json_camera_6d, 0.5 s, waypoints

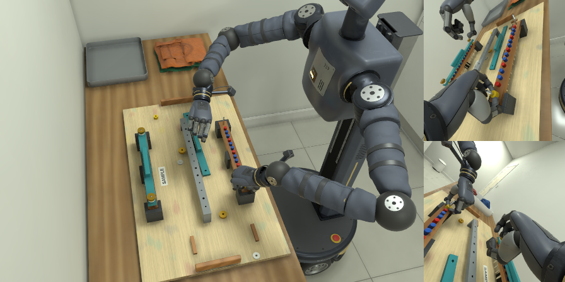R -34 3 1295, -16 95 26, 10 28 -96, 8, tips 18 30 106, 18 64 107, 6 44 74, -10 40 66, -22 39 60. L 106 156 1295, -4 63 77, 79 49 -36, 5, tips 18 -32 106, 18 -60 108, 7 -45 63, -10 -43 56, -22 -42 51. Base. Camera 1143, 1 -67 -75
{"right": {"position": [-0.034, 0.003, 1.295], "rotation": [0.982, 0.123, 0.143, 0.105, 0.275, -0.956], "gripper": 0.008, "thumb": [0.018, 0.030, 0.106], "index": [0.018, 0.064, 0.107], "middle": [0.006, 0.044, 0.074], "ring": [-0.010, 0.040, 0.066], "little": [-0.022, 0.039, 0.060]}, "left": {"position": [0.106, 0.156, 1.295], "rotation": [0.605, -0.599, 0.524, 0.795, 0.491, -0.357], "gripper": 0.005, "thumb": [0.018, -0.032, 0.106], "index": [0.018, -0.060, 0.108], "middle": [0.007, -0.045, 0.063], "ring": [-0.010, -0.043, 0.056], "little": [-0.022, -0.042, 0.051]}, "base": [0.000, 0.000, 0.000]}

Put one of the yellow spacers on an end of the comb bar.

{"right": {"position": [-0.034, 0.003, 1.296], "rotation": [0.982, 0.113, 0.149, 0.114, 0.268, -0.957], "gripper": 0.009, "thumb": [0.017, 0.030, 0.106], "index": [0.017, 0.064, 0.107], "middle": [0.006, 0.044, 0.074], "ring": [-0.010, 0.040, 0.065], "little": [-0.022, 0.039, 0.060]}, "left": {"position": [0.107, 0.156, 1.295], "rotation": [0.606, -0.602, 0.520, 0.795, 0.486, -0.363], "gripper": 0.010, "thumb": [0.017, -0.029, 0.106], "index": [0.018, -0.063, 0.108], "middle": [0.007, -0.044, 0.063], "ring": [-0.010, -0.043, 0.056], "little": [-0.021, -0.042, 0.051]}, "base": [0.000, 0.000, 0.000]}
